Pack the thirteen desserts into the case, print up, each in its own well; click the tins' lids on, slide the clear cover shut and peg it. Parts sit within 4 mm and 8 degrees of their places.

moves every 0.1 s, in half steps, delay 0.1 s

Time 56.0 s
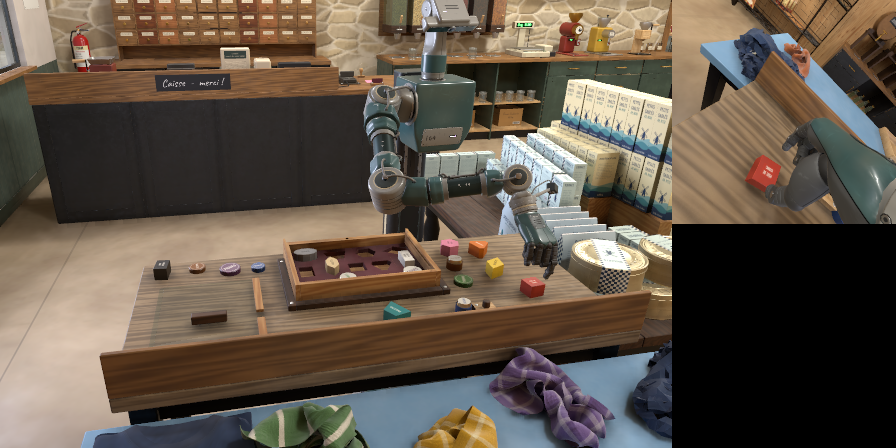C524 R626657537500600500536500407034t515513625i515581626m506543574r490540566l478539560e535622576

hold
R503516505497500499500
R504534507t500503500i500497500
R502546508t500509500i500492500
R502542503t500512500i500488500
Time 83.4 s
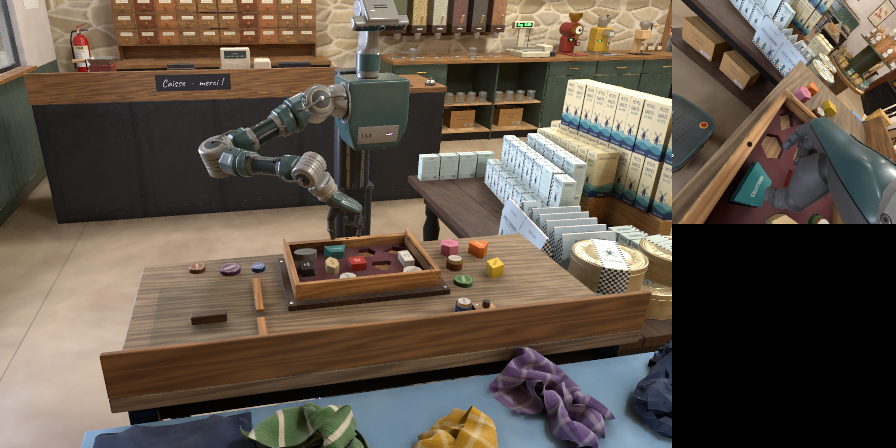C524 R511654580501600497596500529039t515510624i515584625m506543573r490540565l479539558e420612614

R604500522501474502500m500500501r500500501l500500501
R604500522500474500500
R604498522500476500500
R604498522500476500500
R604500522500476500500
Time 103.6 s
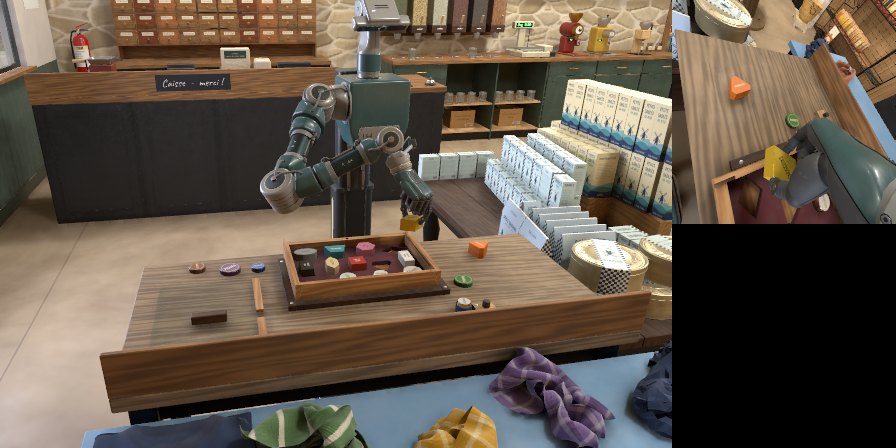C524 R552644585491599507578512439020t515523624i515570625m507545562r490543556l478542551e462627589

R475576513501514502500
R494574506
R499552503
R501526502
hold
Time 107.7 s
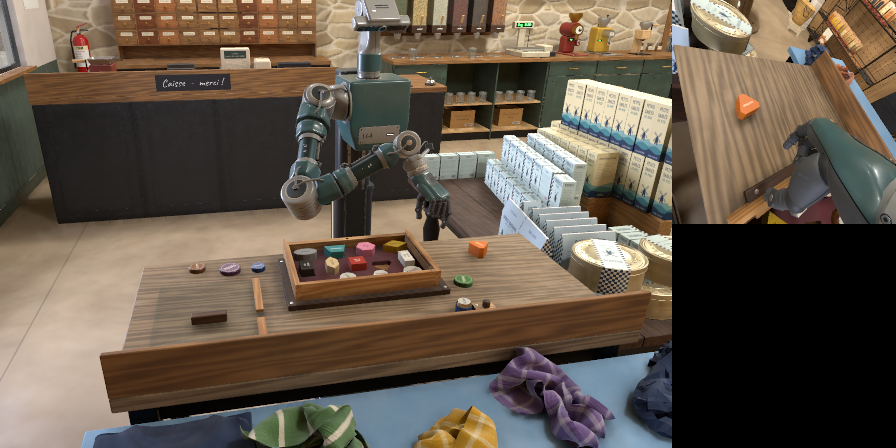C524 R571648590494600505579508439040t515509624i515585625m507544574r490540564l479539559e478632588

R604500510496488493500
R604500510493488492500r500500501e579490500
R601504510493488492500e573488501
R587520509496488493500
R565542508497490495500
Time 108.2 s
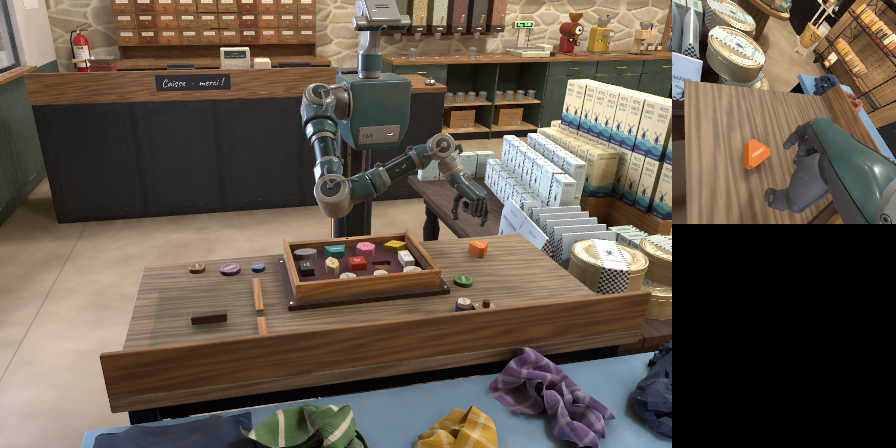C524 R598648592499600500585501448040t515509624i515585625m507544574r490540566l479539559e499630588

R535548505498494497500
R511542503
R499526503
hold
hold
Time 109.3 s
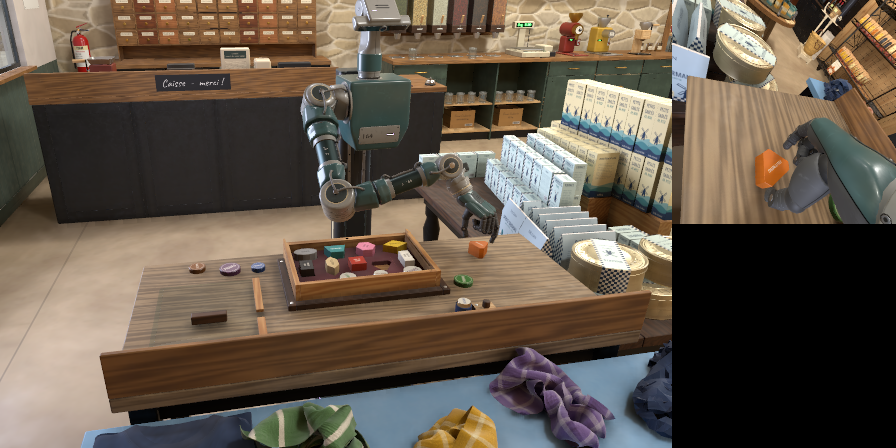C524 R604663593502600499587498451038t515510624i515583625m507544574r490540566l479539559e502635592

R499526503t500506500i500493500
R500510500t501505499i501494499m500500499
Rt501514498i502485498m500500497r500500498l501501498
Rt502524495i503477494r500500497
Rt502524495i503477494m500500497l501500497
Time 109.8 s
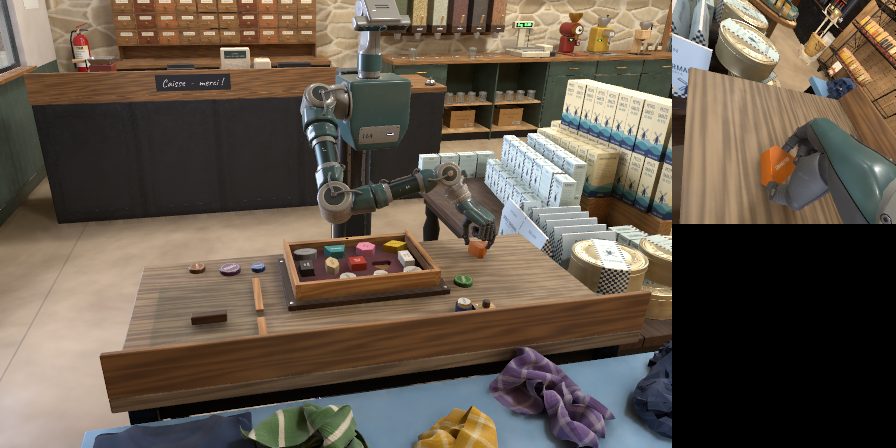C524 R604667593502600499588497452027t515517624i515575625m507544573r490540565l479539558e501638594

Rt502527493i503474493m500500497r500500497l500500498
Rm500500497r500500497l500500498
Rm500500497l500500498
R499498503t502526494m500500497r500500497l500501498
R501484502
R501464502m500500497r500501497l500501498
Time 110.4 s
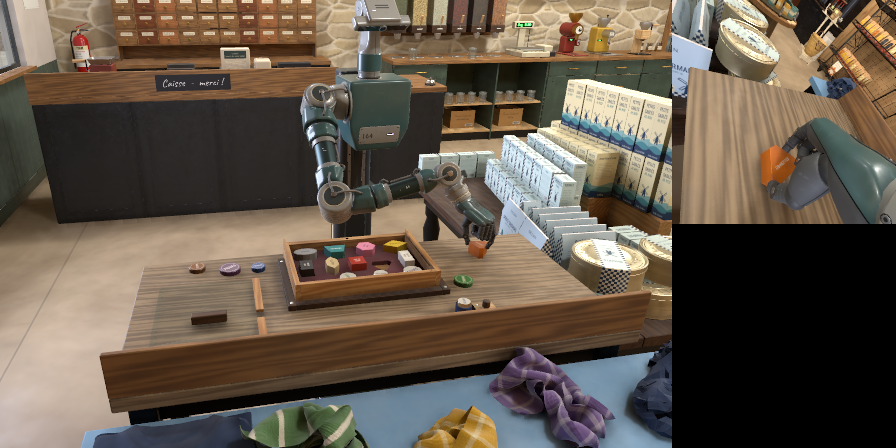C524 R604667593502600499588497452026t515518624i515575625m507544568r491540560l479540555e501637594

R495436499
R481418495500498500500m500500497l500501498
R453428484501496502500m500501498r499501499l500501498e467466468
R426452474501494502500e433474470
R408476466500494500500
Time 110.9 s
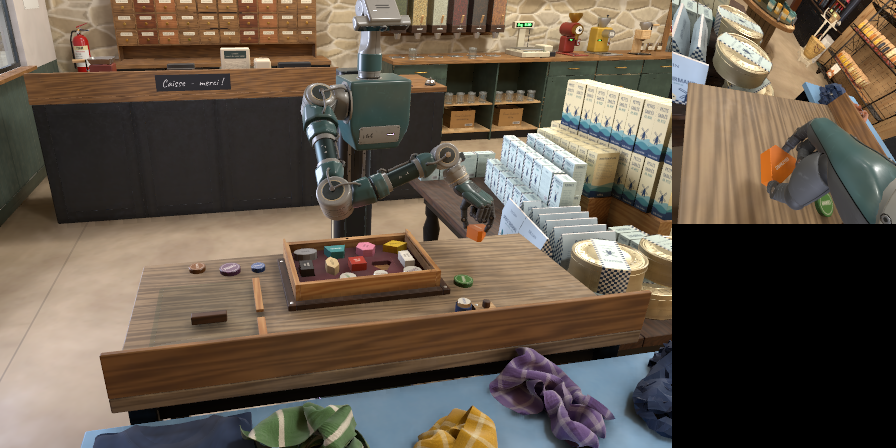C524 R599652591502600499588498453026t515518624i515574625m507544564r490541557l478542552e499632589

R401492466500492500500r500501499
R401498466501492502500
R402500465501492502500
R405500466501492502500
R403500467501494502500
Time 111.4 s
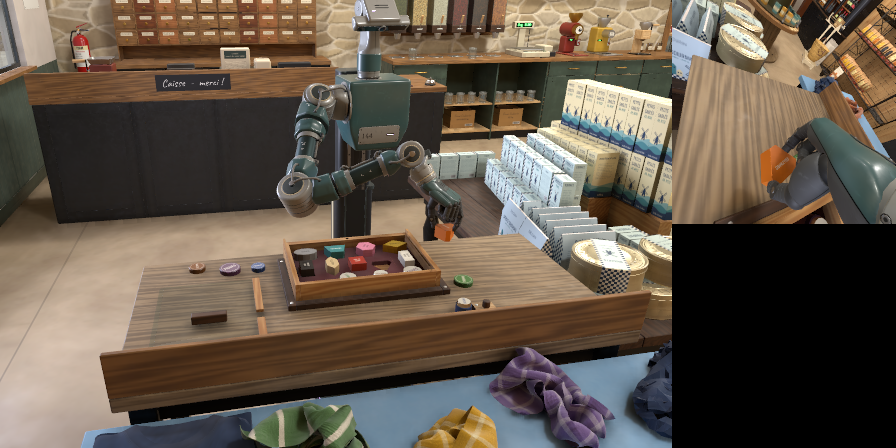C524 R574649582502600499591498459026t515518624i515574625m507545563r490542556l478542551e472629587

R402500465500494500500
R402500465500492500500
R402500465501492502500
R405504466501494502500
R414522470501494502500
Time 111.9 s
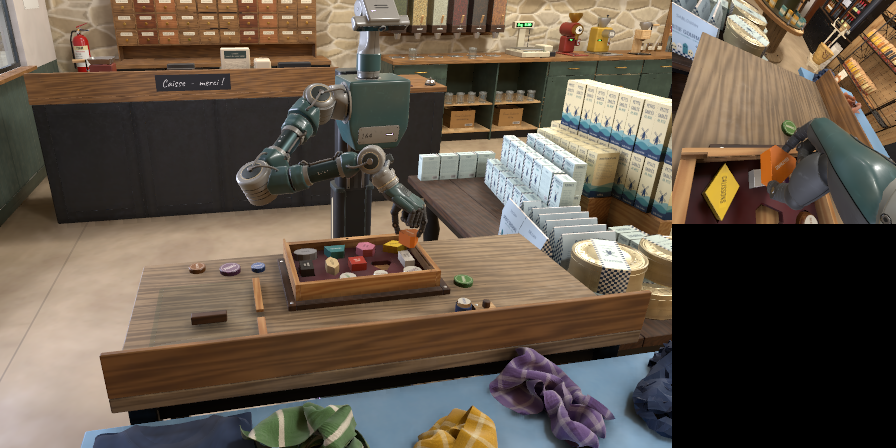C524 R548649572502600499594498465026t515518624i515574625m507545563r490542556l478542551e445621594

R427542476500494500500e437474540
R456546484500496500500e459486529
R481540495
R497524502
R501508502
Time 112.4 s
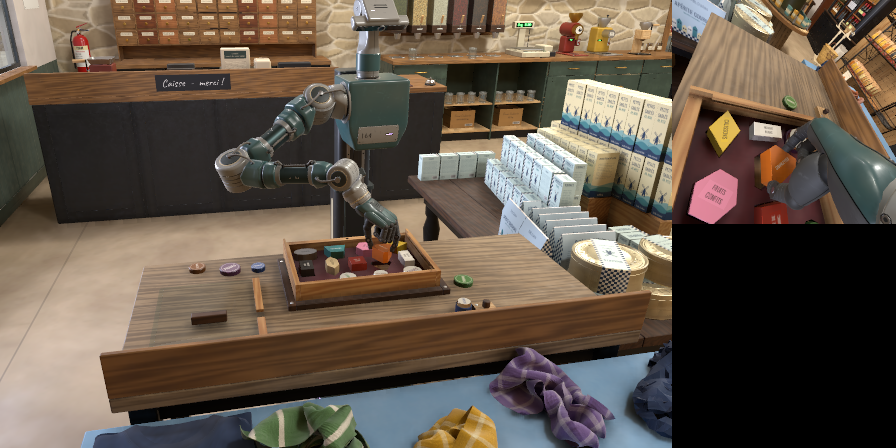C524 R532658566502600500595498469026t515518624i515574625m507545563r490542556l478542551e432617602

R501500502498500501500
hold
hold
R502508503500498500500
R502518503502496499500
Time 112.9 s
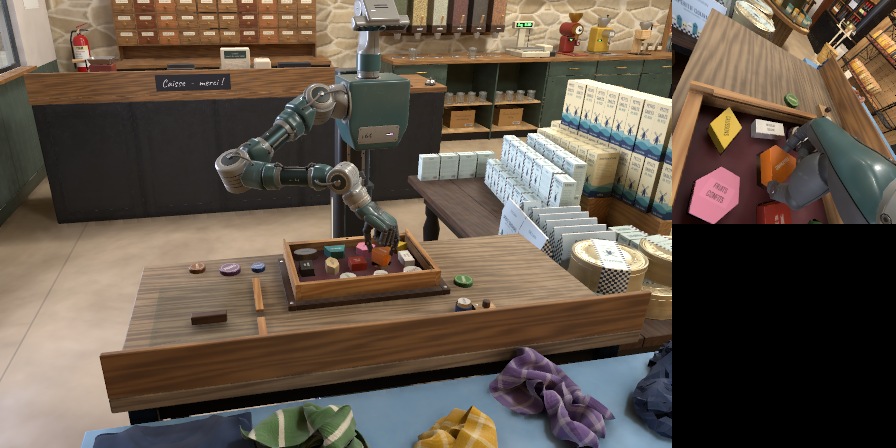C524 R532659566501600499595499469026t515518624i515574625m507545563r490542556l478542551e432617602

R502524503
R502522503
R502514503
hold
hold
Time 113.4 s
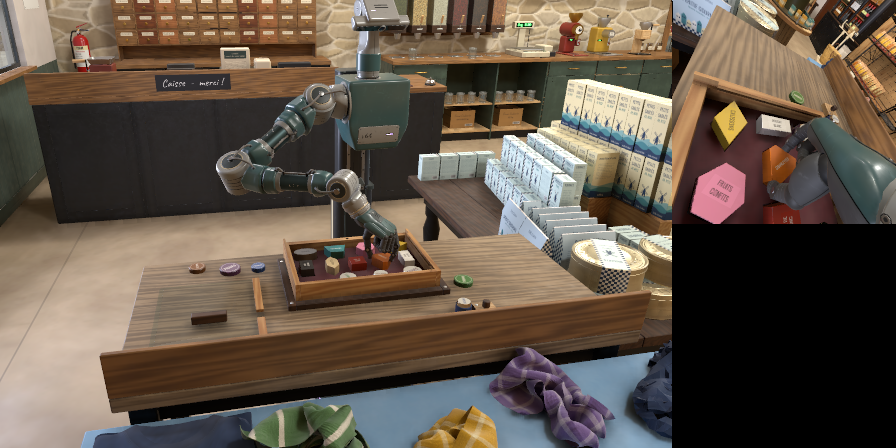C524 R532664566502600500596498471026t515518624i515574625m507545563r490542556l478542551e432619603

hold
R499502503t500514498i501487498
Rt501500500i500499500
R502502503t500499500i500501500
Rt500499500i500501500
R502500503t500499500i500502500
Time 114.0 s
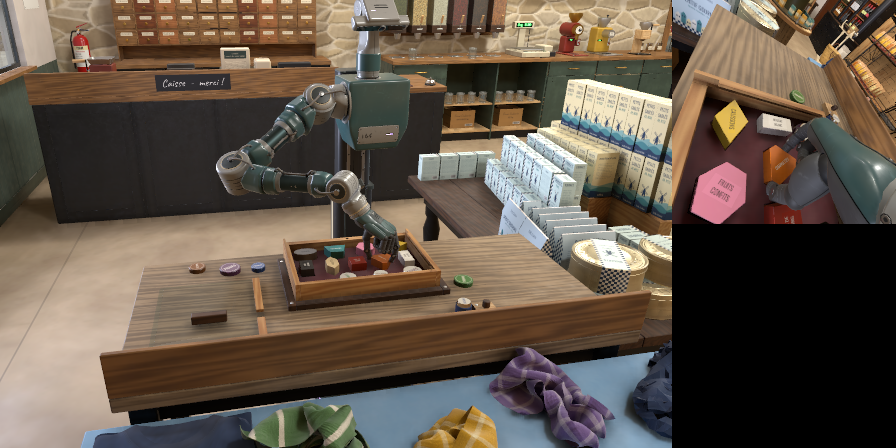C524 R532665566502600500596498471030t515516624i515576625m507545563r490542556l478542551e432619603

R501496502t500498500i500502500
R503484501t500494500i501506500m500499504r500500503l500498502
R507468496499502498500t500496500m500500506r500499504l501497503
R519452484496512500500i500503500m500500506r500498508l501498505
R534444468492524502500t500502500i500499500m500499508r500499508l501499507
R552458450491532505500t500508500i500493500m500499505r500499505l500500505
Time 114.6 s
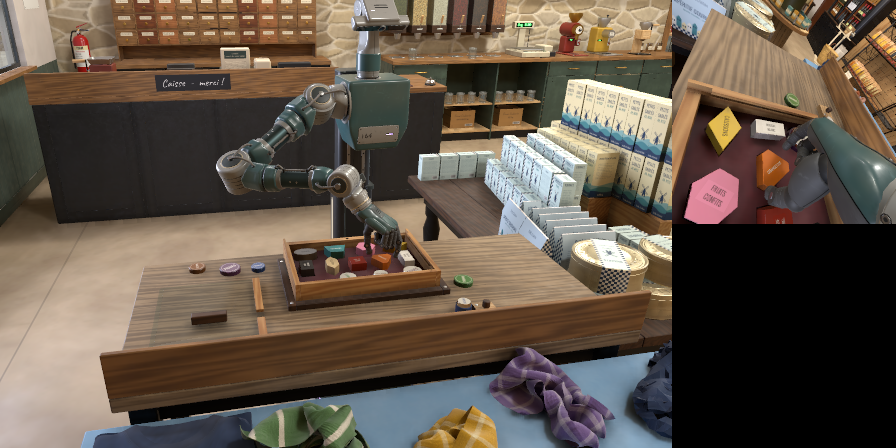C524 R533659565502600499594498467037t515511624i515582625m507545568r490541560l479539554e433618601

R561480438490536506500t500502500i500498500m500499504r500500503l500500503
R567494432490536506500t500506500i500494500m500500501r499500500
R567498432490536506500t500498500i500502500r500500501
R570500433490534506500
R570500433490534506500
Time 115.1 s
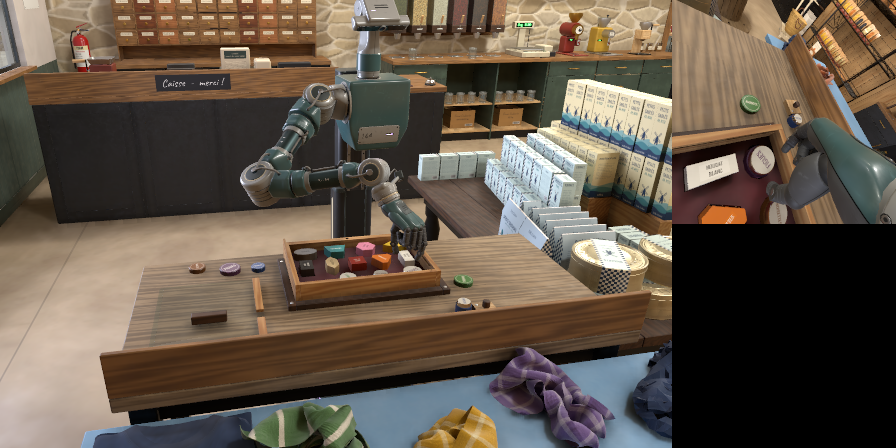C524 R548653548496600492580498440028t515517625i515577625m507543574r490540566l479539559e453623590

R569500431491536508500
R567500432491536508500
R569500431492534510500e608484475
R567502432492534510500e613476479
R565508433492534510500e614474488
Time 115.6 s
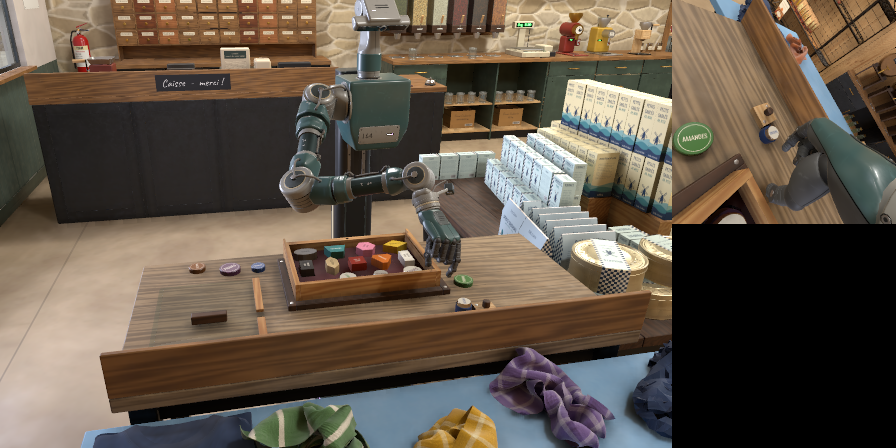C524 R566653529486598488558498418032t515514625i515580625m507543574r490540567l479539559e481623582

R559516442493530509500e610474497
R541522459494522506500
R523526480495512503500
R507520491
R500508500
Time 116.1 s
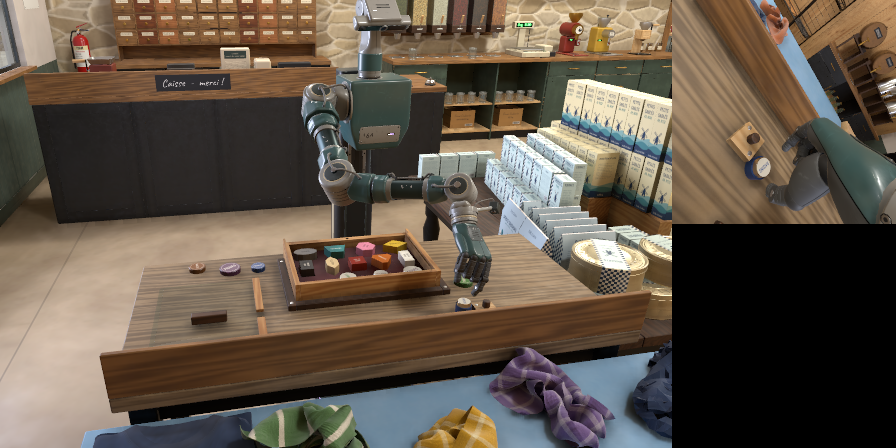C524 R578657516478597488538498408032t515514625i515580625m507543574r490540567l479539559e504618582

R499500503500500500500
hold
R501500502
R502510503
R502522503499500503500
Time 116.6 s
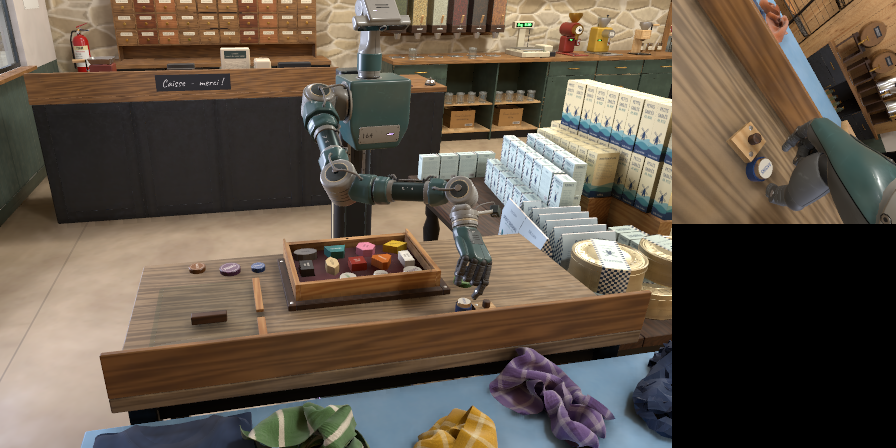C524 R578659516478597488538498407032t515514625i515580625m507543574r490540567l479539559e505618582

R503536505
R503542505t500503500i500497500
R500540504t500509500i500492500
R499528503500500500500t500512500i500488500
R499514503t500501500i500497500r500500499
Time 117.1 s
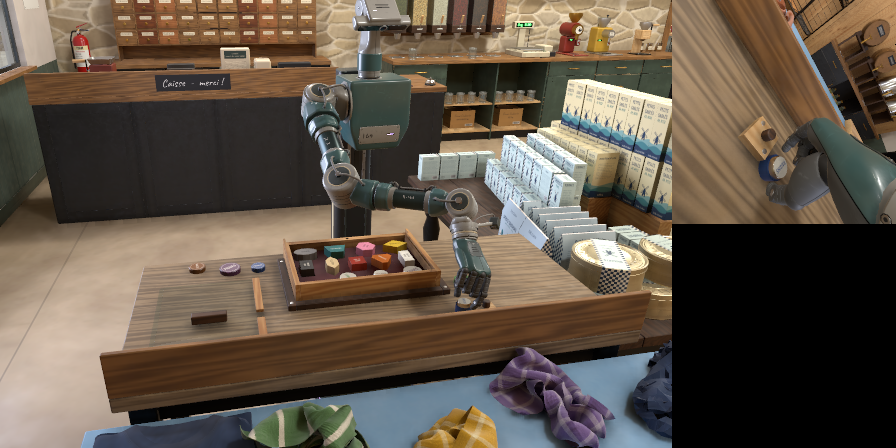C524 R578667516476596488538498407028t515517625i515577625m507543574r490540567l479539559e506621584

Rt500506499i500494499m500500499
Rt501513497i501488497m500500497r500500497l500500498
Rt501522495i502480495r500500497l501500497
Rt501520495m500500497r500500497
Ri503480495m500500497r500500497l501501497
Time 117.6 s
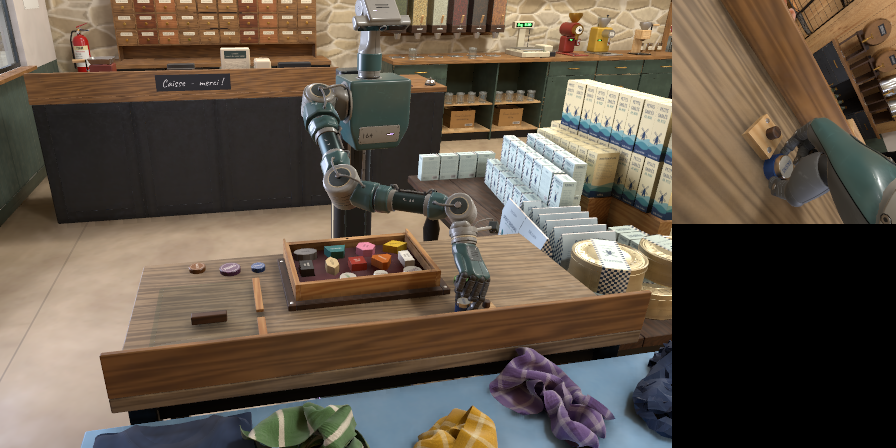C524 R578669516477597489538498407018t515524624i515570625m507543572r490540564l479539558e506622584

Rm500500497r500500497
Rm500500497r500500497l500500498
R501496502t502520495m500500497r500500497l500500498
R501482502
R499460503m500500497r500501497l500501498
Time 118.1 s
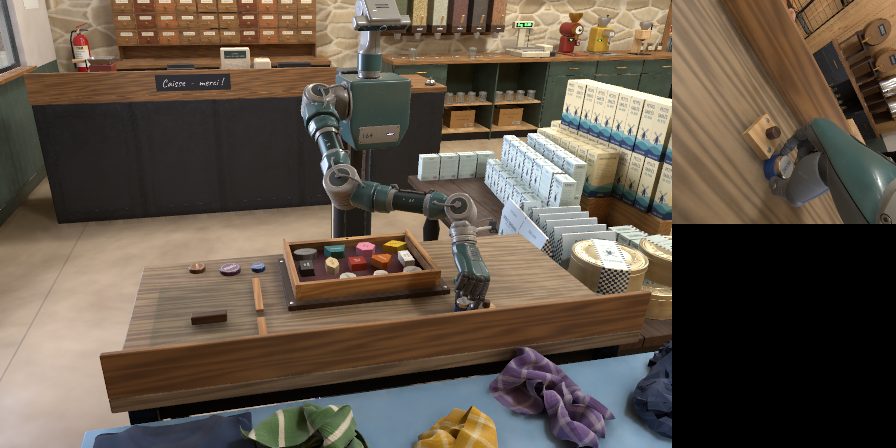C524 R578669516477597489538498407018t515524624i516570625m507544567r490540560l479540554e506622584

R491432505500496500500
R476418507500492500500e463474478
R445430514500486500500m500501498r499501499l500501499e427484478
R417456521500480500500
R399480525500478500500
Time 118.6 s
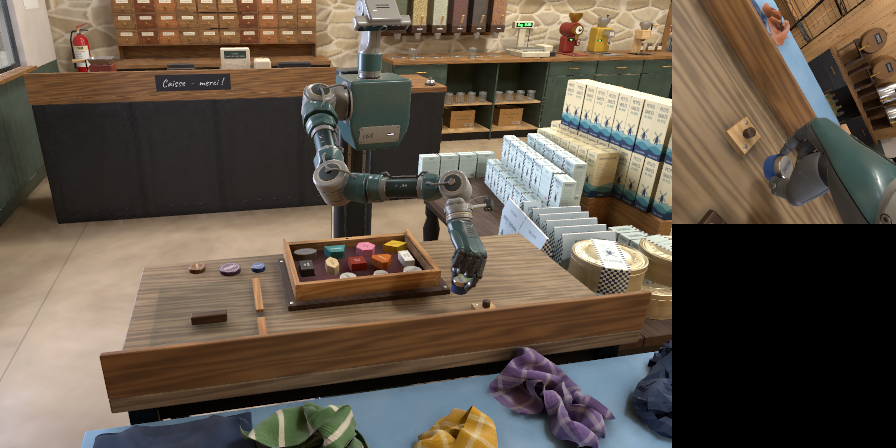C524 R573654517477597487543498410018t515524624i516570625m507544564r490541557l479541552e497618580

R394492528501478502500t503520495r500502499
R392500529503476501500
R394500528503476501500
R393502527502478499500
R394500526500478500500e379480539
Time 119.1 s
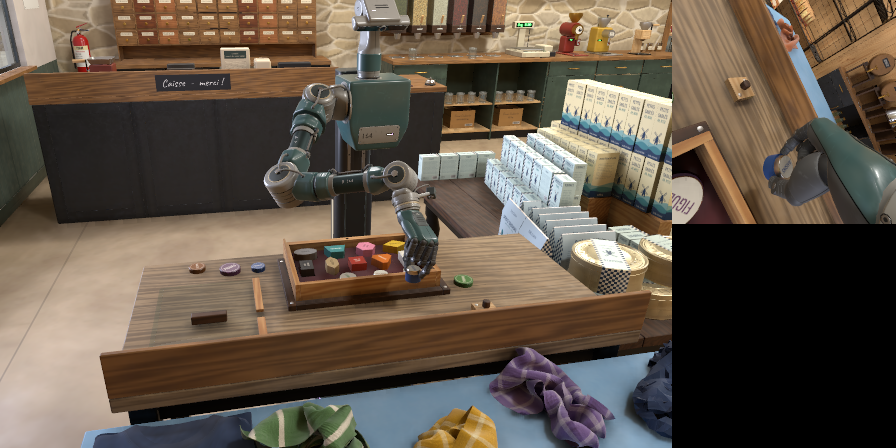C524 R545651524480596482561498420018t516524624i516570625m507545563r490543556l478541551e465620584

R393500527500476500500
R394500528500476500500
R394500528502478499500
R394498526503478501500
R394500526503478501500
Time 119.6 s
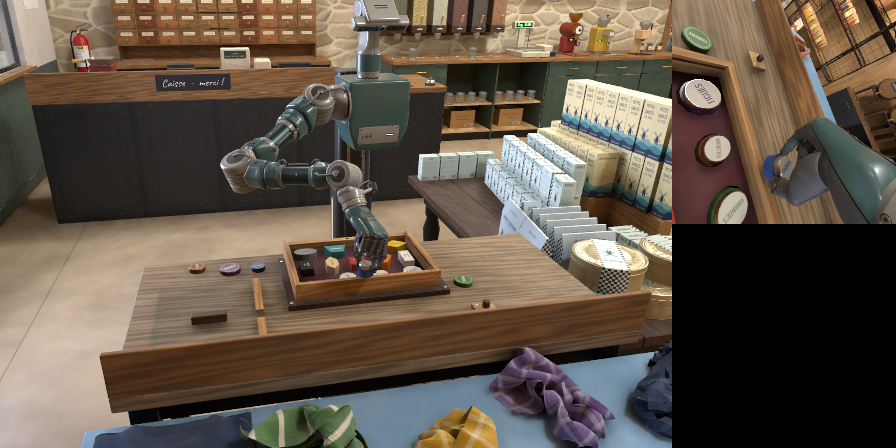C524 R517651530485596478576497435018t516524624i516570625m507545563r490543556l478541551e435613597

R397504526500478500500
R406522526500478500500
R420540522500480500500
R450548514502486499500
R476542507
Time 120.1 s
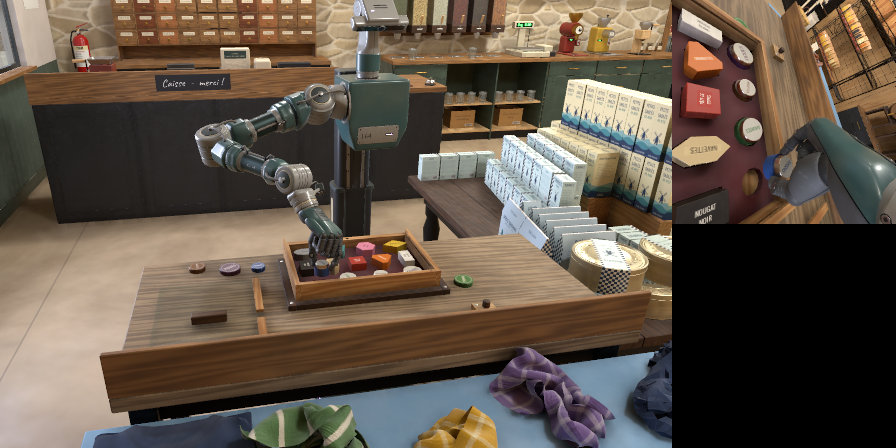C524 R492656536489596475587497451018t516524624i516570625m507545563r490543556l478541551e416600614

R495526503
hold
hold
hold
hold
R503508505499500503500
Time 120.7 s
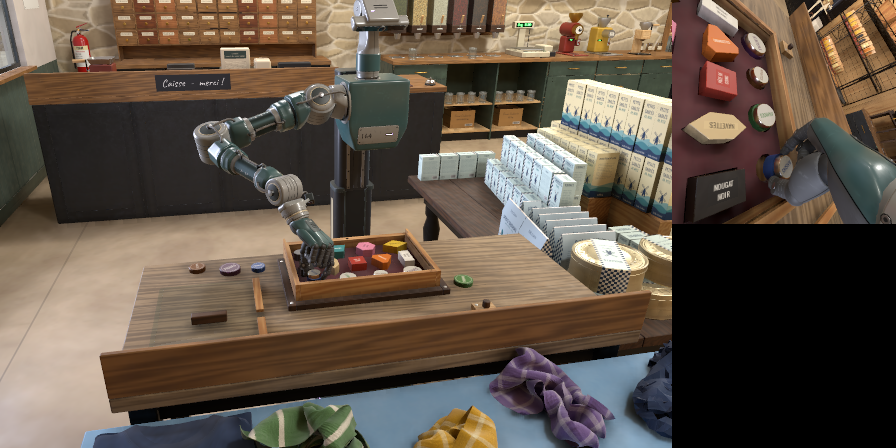C524 R489662537490597476588497453018t516524624i516570625m507545563r490543556l478541551e415600615

R504516507498500504500
R504522507
R503520505
R502512503
hold
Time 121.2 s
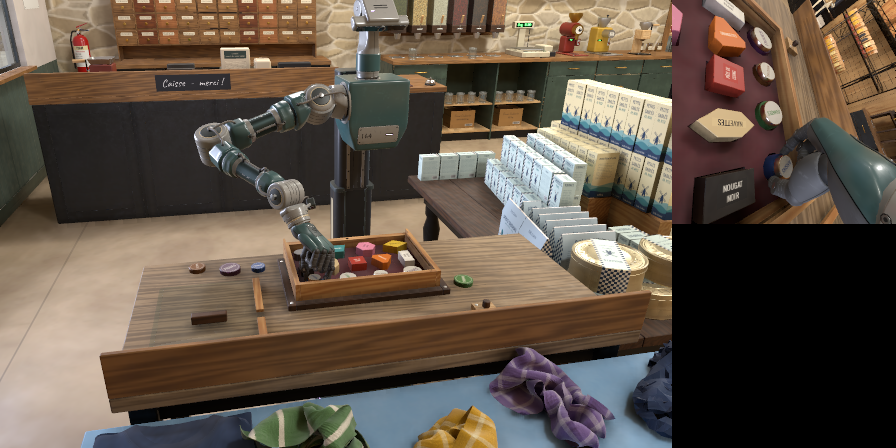C524 R489666537489596475588498453018t516524624i516570625m507545563r490543556l478541551e415602615

hold
R502502503t501515496i501486496
Rt500505499i500495499
R502502503t500499500i500501500
Rt500499500i501501500
Rt500498500i500501500
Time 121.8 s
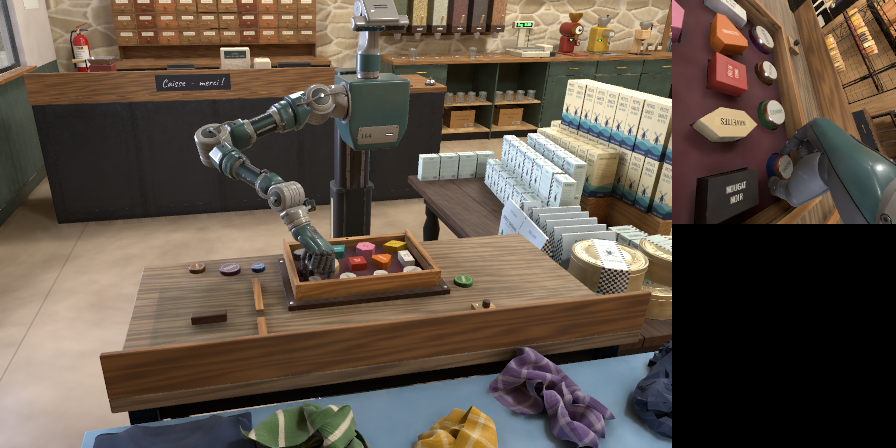C524 R489667537489596475588498453020t516523624i515571625m507545563r490543556l478541551e415602615

R499498503t500497500i500502500
R501482502t500493500i500505500m500500502r500499501l500499501
R501458502i500505500m500499506r500500503l500499504
R499426503t500497500i500503500r500499504l500499503
R491408505t500498500i500502500m500500506r500498507l501499506
